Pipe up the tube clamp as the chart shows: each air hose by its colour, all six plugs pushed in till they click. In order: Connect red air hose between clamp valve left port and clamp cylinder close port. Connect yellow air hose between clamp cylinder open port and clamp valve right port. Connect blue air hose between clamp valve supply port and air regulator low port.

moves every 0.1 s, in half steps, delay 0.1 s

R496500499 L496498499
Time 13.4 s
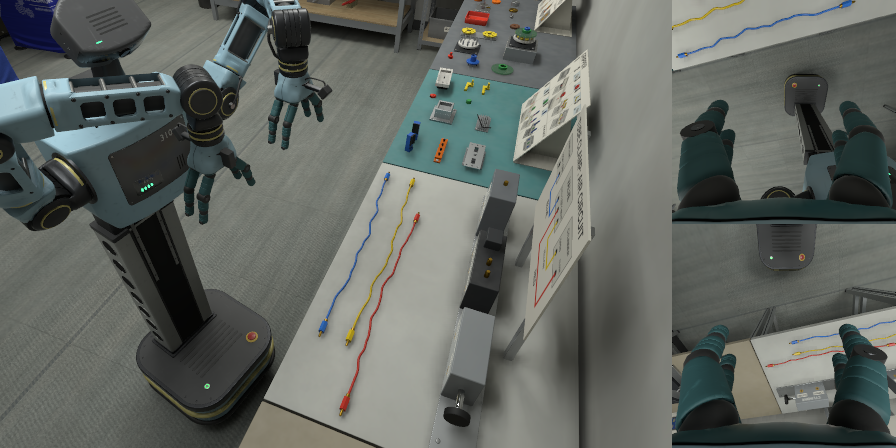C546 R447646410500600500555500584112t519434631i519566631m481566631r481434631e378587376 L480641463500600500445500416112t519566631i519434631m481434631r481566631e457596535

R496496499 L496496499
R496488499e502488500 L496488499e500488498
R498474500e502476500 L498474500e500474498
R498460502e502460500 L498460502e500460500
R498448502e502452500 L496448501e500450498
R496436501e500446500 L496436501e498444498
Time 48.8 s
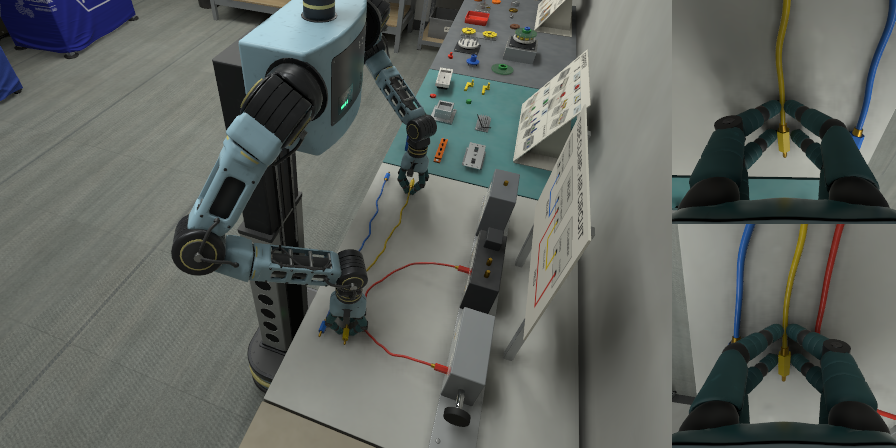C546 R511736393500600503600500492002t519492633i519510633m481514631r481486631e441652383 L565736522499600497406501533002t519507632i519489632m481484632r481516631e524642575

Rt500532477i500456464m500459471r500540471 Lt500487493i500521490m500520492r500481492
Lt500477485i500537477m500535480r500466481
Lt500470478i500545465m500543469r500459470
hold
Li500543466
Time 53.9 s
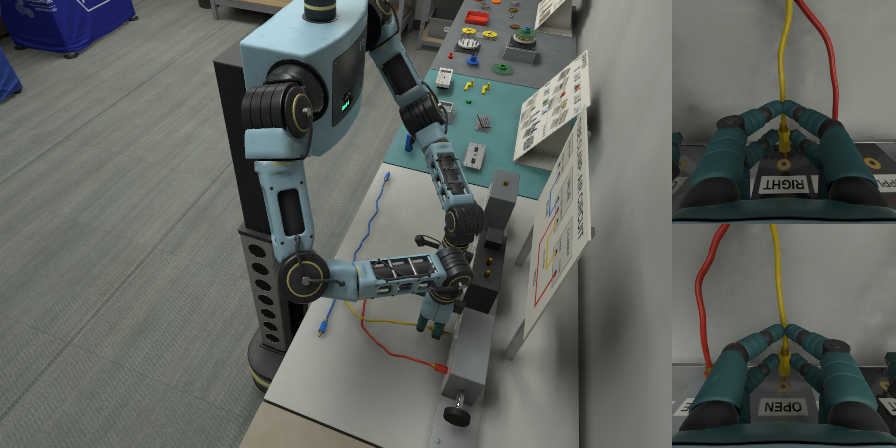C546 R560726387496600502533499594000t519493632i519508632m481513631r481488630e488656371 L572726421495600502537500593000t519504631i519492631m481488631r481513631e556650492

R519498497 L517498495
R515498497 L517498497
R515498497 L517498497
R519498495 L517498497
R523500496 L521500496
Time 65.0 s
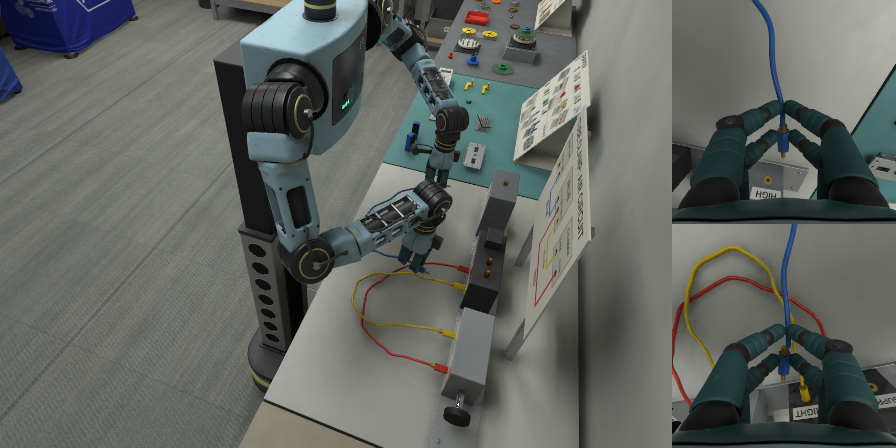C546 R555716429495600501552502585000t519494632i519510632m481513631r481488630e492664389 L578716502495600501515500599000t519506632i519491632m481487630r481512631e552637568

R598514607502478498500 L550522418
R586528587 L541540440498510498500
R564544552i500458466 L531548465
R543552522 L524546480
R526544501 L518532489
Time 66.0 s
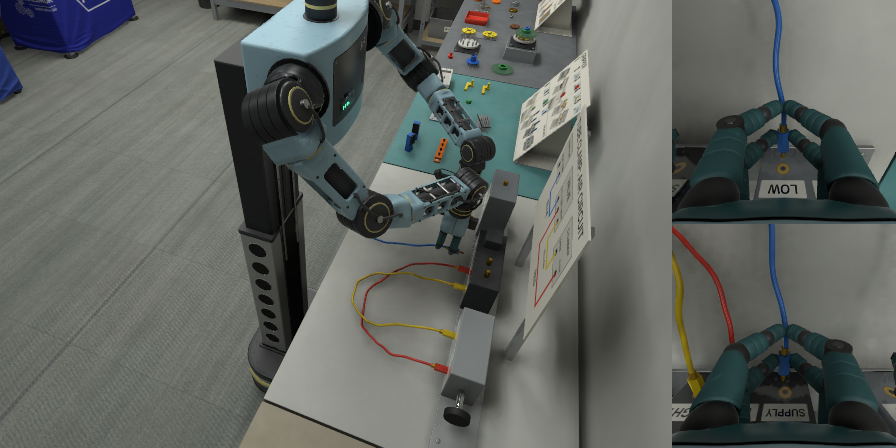C546 R580726450495600501535501594000t519495632i519510632m481513631r481488630e517657411 L593726484495600501535500594000t519506632i519491631m481487630r481512631e560648548

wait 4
R496498497 L496498499
hold
hold
R496498499
hold
hold
R507500495500496500500 L505496497
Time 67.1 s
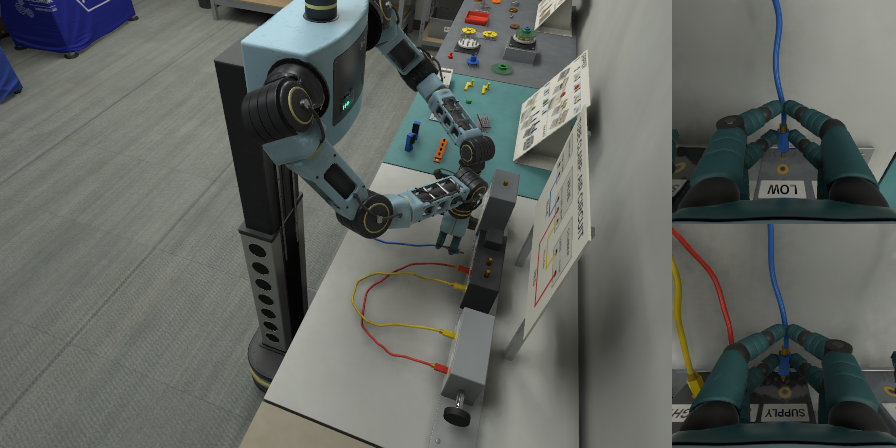C546 R580726450495600501535500594000t519495632i519510632m481513631r481488630e517657410 L592726485496600501535500594000t519506632i519491631m481487630r481512631e559648548

R516500491500492500500 L514496492
R525498488500490500500 L520496489500502500500
R525498488 L520498489
R522498490 L518496489
R516498491500498498500 L516496493
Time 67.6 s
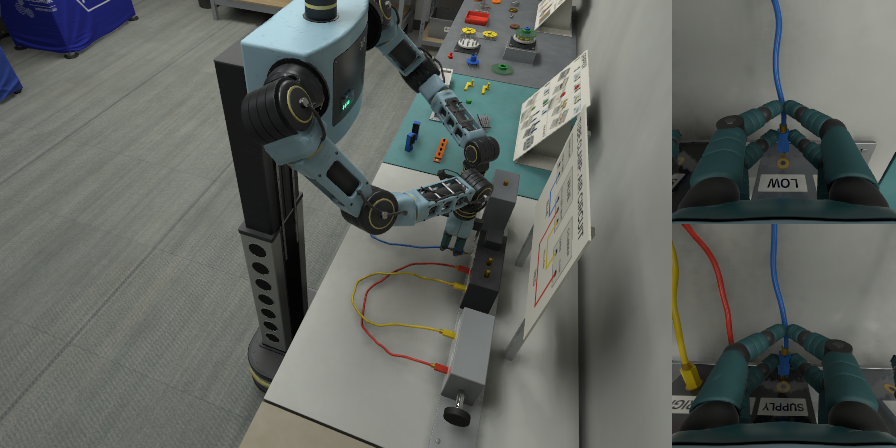C546 R583726448495600501531501595000t519495632i519510632m481513631r481488630e520654411 L595726483495600501535501594000t519506632i519491631m481487630r481512631e561648546

R514498492 L516498493
R514498492 L516498493
R516500491 L516498491
R518500489 L518498491
R523500488 L520500489
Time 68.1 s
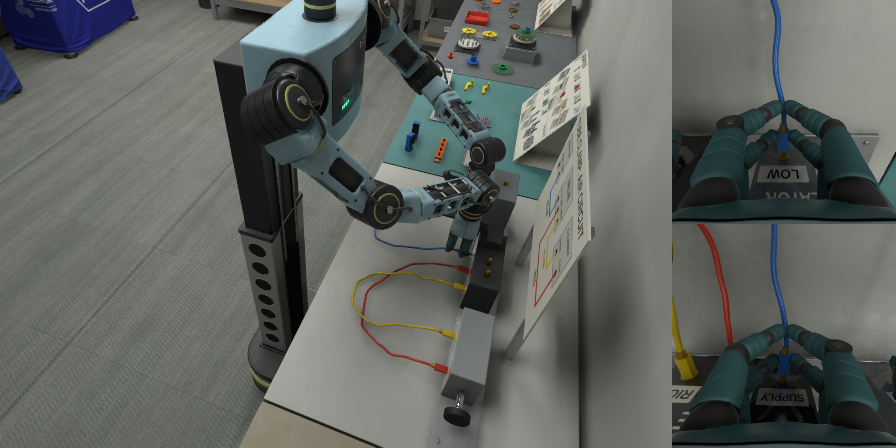C546 R586726447495600501530500595000t519495632i519510632m481513631r481488630e523652413 L598725482495600501535500593000t519506632i519491631m481487630r481512631e562648543

R523500488 L524500490
R527502487 L525500488
R531502485 L529500487
R533502484 L533502486
R533504484 L535502484
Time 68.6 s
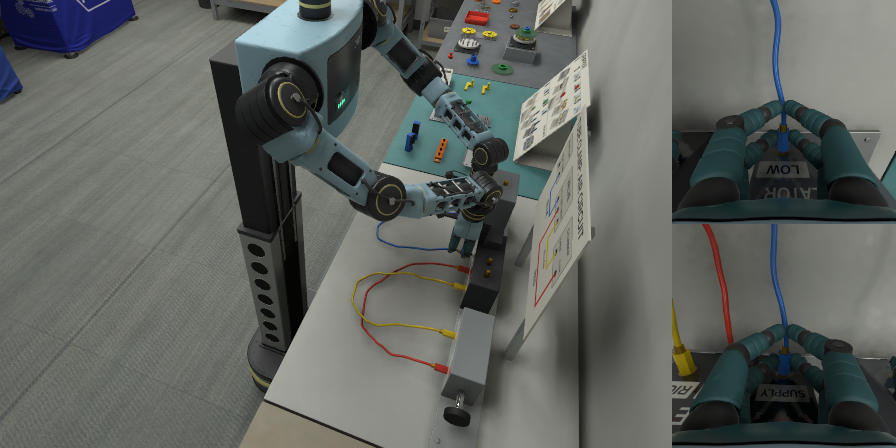C546 R588726446495600501530500595000t519495632i519510632m481513631r481488630e526649415 L600725482495600502536500593000t519507632i519491631m481487630r481512631e563649540

R531504483
R529504485
R522502490 L518500491
R511502494e491510480 L507498495
R500500498 L496498499
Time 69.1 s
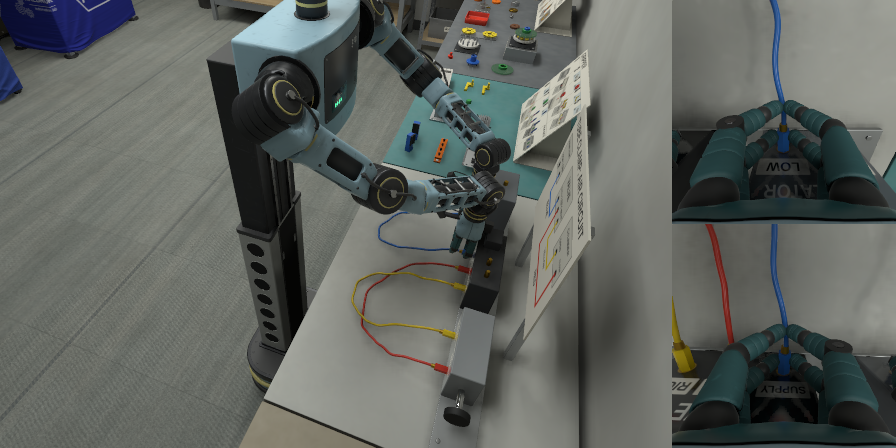C546 R588726446495600501530500595000t519495632i519510632m481513631r481488630e527647416 L601725481495600502536500593000t519506632i519491631m481487630r481512631e564649538

R492500501 L487496502
R490500500 L487496502
L487496502
hold
hold
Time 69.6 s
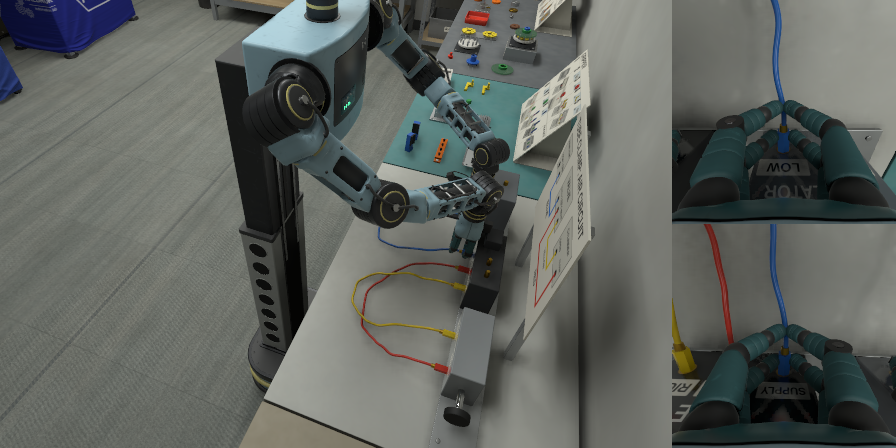C546 R588726446495600501530500595000t519495632i519510632m481513631r481488630e524651411 L601725481495600501535500594000t519506632i519491631m481487630r481512631e563648542

hold
Rt500530479i500459467m500460470r500539472 L492496501t500470479i500541467m500538472r500460470
R494498499t500517489i500471481m500472483r500527484 Lt500483488i500528481m500527484r500472483
Rt500488499i500503497m500501498r500498498 Lt500510499i500496498m500498499r500502498
R494498499t500471500i500527500m500524501r500475501 Lt500527500i500472500m500476501r500525500
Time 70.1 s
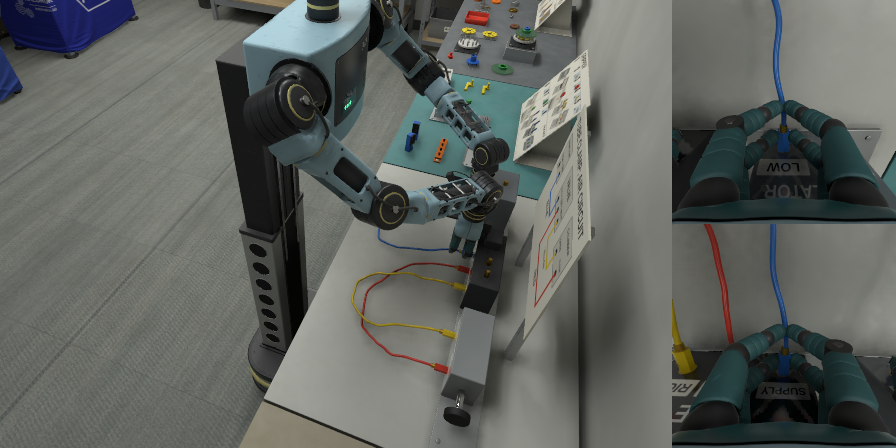C546 R588726446496600501530500595000t519495632i519510632m481513631r481488630e524651411 L601725481496600501535500594000t519507632i519491631m481487630r481512631e562648543

Rt500469500i500533499m500529500r500471500 Lt500532500i500466500m500471501r500529500
Rt500473500m500528500r500471501 L496498501t500528500m500473500r500529500
Rt500487499i500515499m500514499r500486500 Lt500513499i500485499m500487499r500514499
Rt500495500i500504500m500504500r500496500 Lt500503500i500496500r500504500
R498492498 L498492500
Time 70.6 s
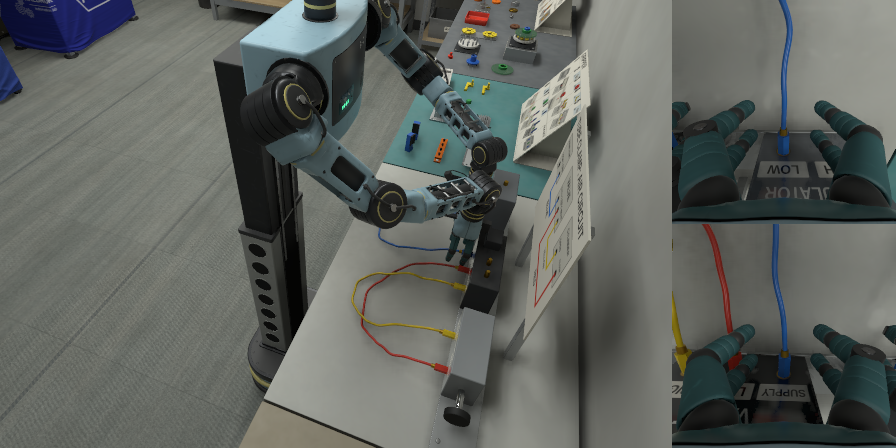C546 R587726447496600501530500595063t519461631i519540631m481541631r481459631e524651411 L599725482496600501535500594064t519541631i519460631m481460631r481541631e562648543

R494482499m500499500 L494482501m500501500
R490462500r500501500 L489462502r500499500
R483446503 L485446505
R463434503 L468434519
R438430503 L451430534
